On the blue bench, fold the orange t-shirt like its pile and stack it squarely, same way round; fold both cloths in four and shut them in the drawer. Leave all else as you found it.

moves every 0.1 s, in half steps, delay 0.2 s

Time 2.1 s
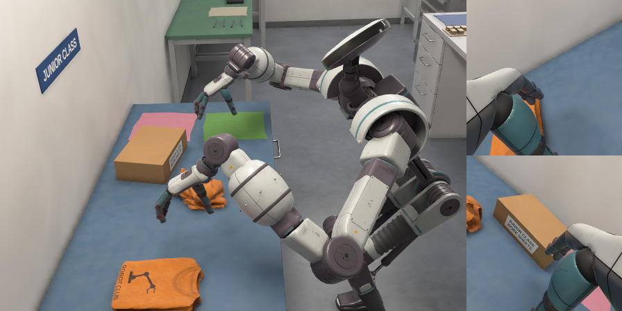C529 R478722734500600500401500487119t521486652i530630654m506630655e553721826 L458725572499600500599500513119t522514652i530370654m506370654e564735524

E619500
E640500
E650500
E648500
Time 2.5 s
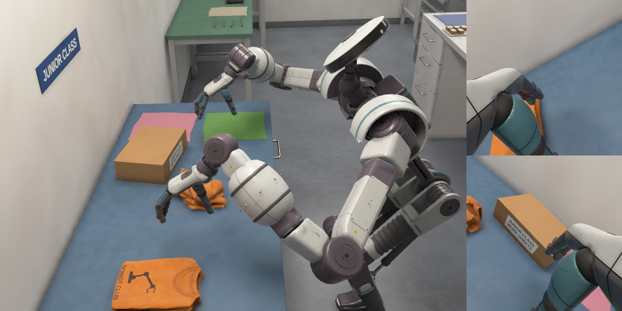C529 R478722734500600500401500487119t521486652i530630654m506630655e553721826 L458725572499600500599500513119t522514652i530370654m506370654e564735524

E635500
E610500
E576500
hold
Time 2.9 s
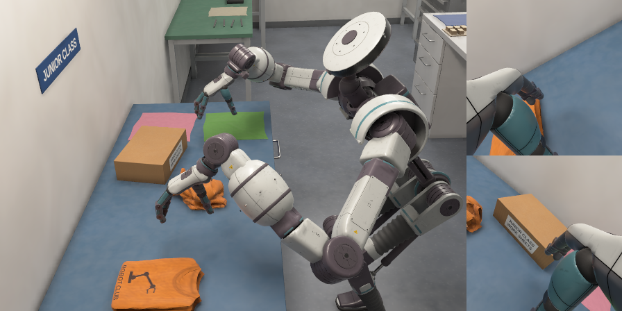C529 R478722734500600500401500487119t521486652i530630654m506630655e553721826 L458725572499600500599500513119t522514652i530370654m506370654e564735524

hold
hold
hold
hold
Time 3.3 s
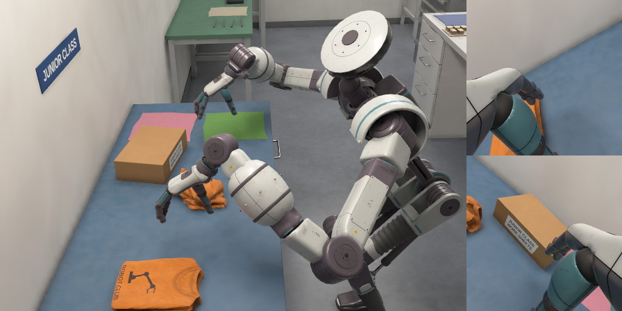C529 R478722734500600500401500487119t521486652i530630654m506630655e553721826 L458725572499600500599500513119t522514652i530370654m506370654e564735524

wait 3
R500502500 L500496500
Re506494501 L500490500e497498505
Re510488503 L500482500e497494510
Re512482504 L500478500e498488508
Re513482505 L500476500e499484506
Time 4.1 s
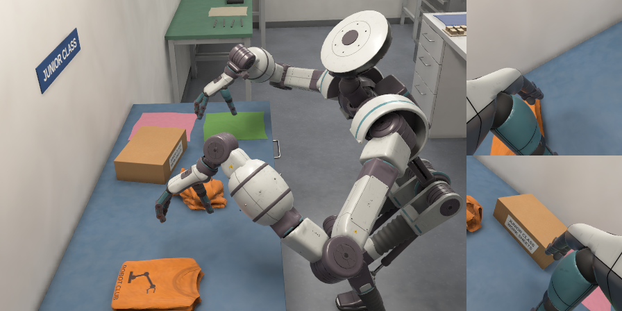C529 R478722734500600500401500487119t521486652i530630654m506630655e554721826 L458724572499600500599500513119t522514652i530370654m506370654e564735524

R500502500e516478504 L500472500e499478506
Re518476505 L500468500e501474507
Re520472506 L500464500e501472507
R500502500e520470506 L500462500e499468506
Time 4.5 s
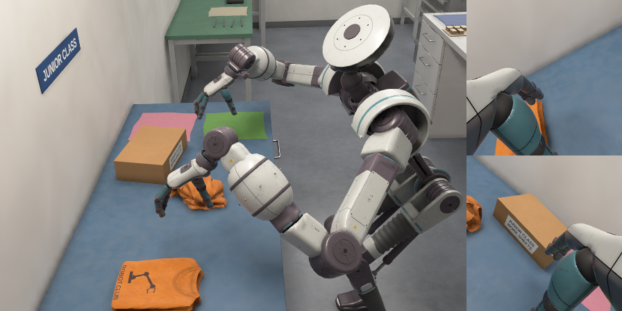C529 R478722734500600501401500487119t521486652i530630654m506630655e557716827 L458717572499600500599501513119t522514652i530370654m506370654e564730526

Re520468506 L500460500e499466506
Re520468506 L500458500e499464506
Re520468506 L500454500e498464508
Re520468506 L500454500e498462508
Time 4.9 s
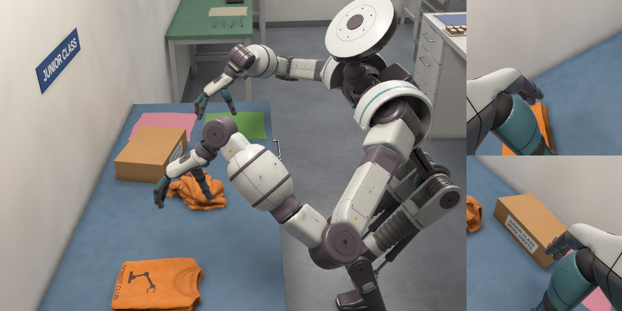C529 R478722734500600501401500487119t521486652i530630654m506630655e560711828 L458710572499600500599501513119t522514652i530370654m506370654e563725527

Re518466505 L500454500e499462506
Re518468505 L500454500499500502500e499462506
Re516468504 L500456500e499462506
Re517468502 L500456500e499462506
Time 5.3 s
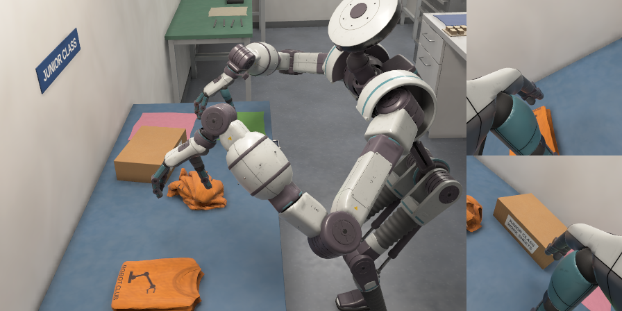C529 R478722734500600501401500487119t521486652i530630654m506630655e565702829 L458699572499600500599501513119t522514652i530370654m506370654e563714529

Re517468502 L500458500e501460507
Re515466501 L500462500e503460506
Re515466501 L500468500e506462506
R500500500e515468501 L500470500e505466507
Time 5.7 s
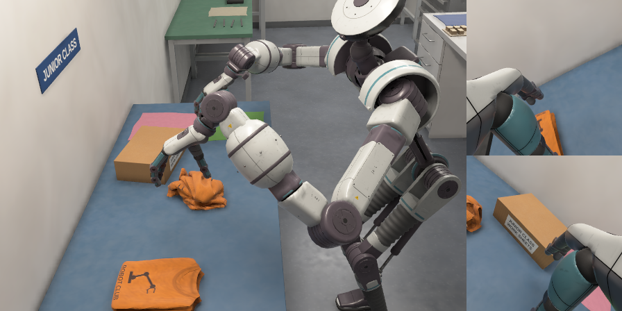C529 R478722734500600501401500487119t521486652i530630654m506630655e567697829 L458691572499600500599501513119t522514652i530370654m506370654e563708530

Re512472499 L500474500e503472506
R500500500e509480500 L499480502e502478505
R500498500e506486501 L499486502e499484506
Re504488500 L500488500e499490506
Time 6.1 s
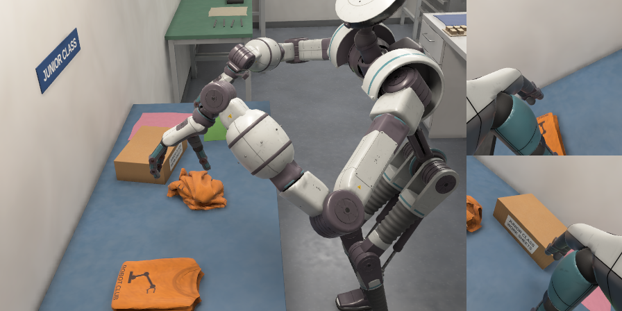C529 R478722734500600501401500487119t521486652i530630654m506630655e570691829 L458684572499600500599501513119t522514652i530370654m506370654e564701532

L501492498501500498500e499496506
L500498500
hold
hold
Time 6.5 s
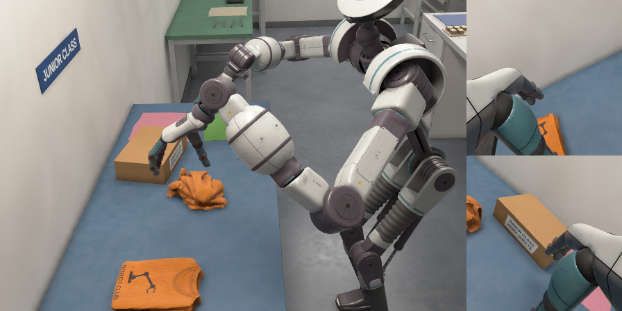C529 R478722734500600500401500487119t521486652i530630654m506630655e571688829 L458682572499600500599501513119t522514652i530370654m506370654e564699533

hold
hold
R497498485t500502501i500498501m500498500
R491500466t500505501i500495501m500494500
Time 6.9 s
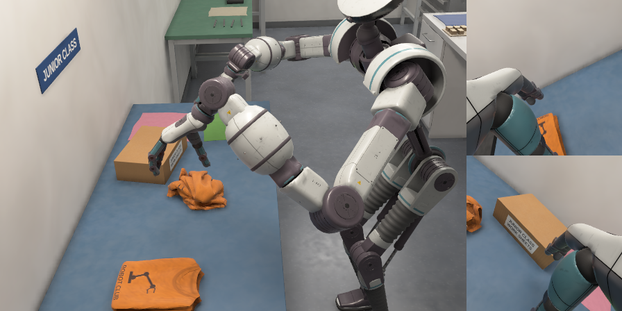C529 R478722734500600500401500487119t521486652i530630654m506630655e571688829 L458682572500600500599500513119t522514652i530370654m506370654e564699533

R484502444500502500500t500508501i500492501m500491500
R479502428t500510501i500490500m500490500
R479504421500502500500t500511500i500490500m500489500
R479506421t500502500i500499500m500499500
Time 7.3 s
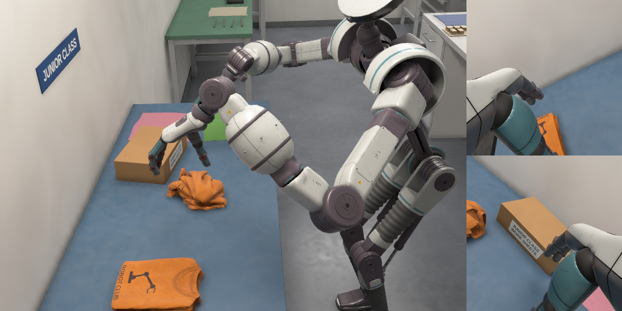C529 R475722723500600500401500488106t522495653i530620655m506622654e562697821 L458682572500600500599500513119t522514652i530370654m506370654e564699533

R480508422502502501500t500510501i500495501m500496500
R481510424502502501500t500501500i500498500
R479512423499502502500t500504500m500495500
R480514422499502502500i500498499m500497500e454538428
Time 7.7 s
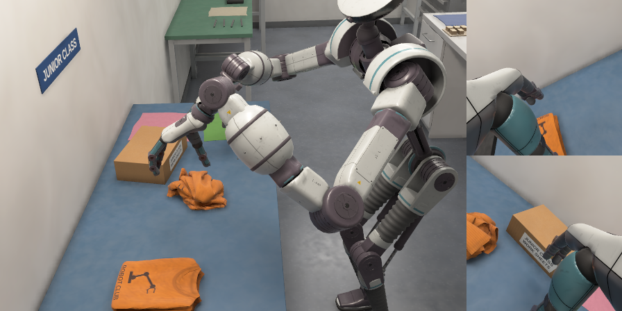C529 R470724707501600501401501490091t522504654i530614655m506616654e548706806 L458682572500600500599500513119t522514652i530370654m506370654e564699533

R482518423t500506500i500497500m500497500e457536427
R482518423500502500500t500516500i500491501m500494500e459530428
R481518424t500501500i500498500m500499500e462524430
R483520425499502502500t500495500i500502500m500501500e467522430
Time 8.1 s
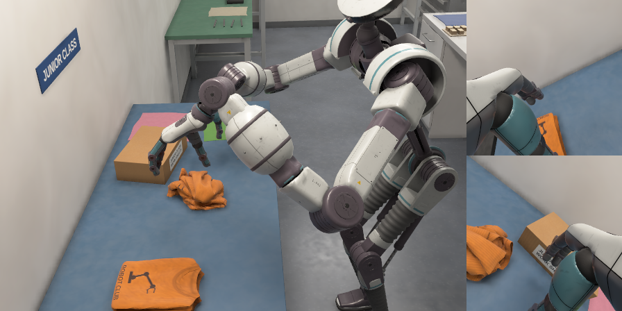C529 R467727693500600500400500491085t522506654i530611655m506612654e541711795 L458682572500600500599500513119t522514652i530370654m506370654e564699533

R485526426499504502500i500505499e468514440
R486532429e464494454
R484532440501502503500e470492462
R490534451
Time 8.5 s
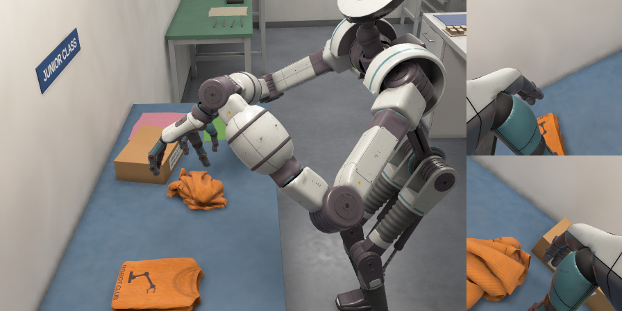C529 R462733675500600500400500494087t521505654i530612655m506612654e531715778 L458682572500600500599500513119t522514652i530370654m506370654e564699533

R494528465
R495520475
R498508487
hold
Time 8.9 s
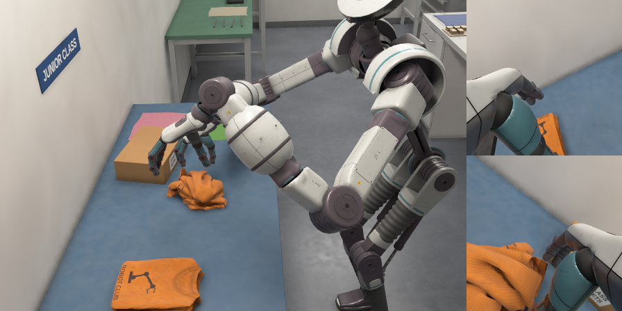C529 R460739667500600500400500494087t521504654i530612654m506612654e529716773 L458682572500600500599500513119t522514652i530370654m506370654e564699533

R500500500500502500500
hold
hold
R500510500
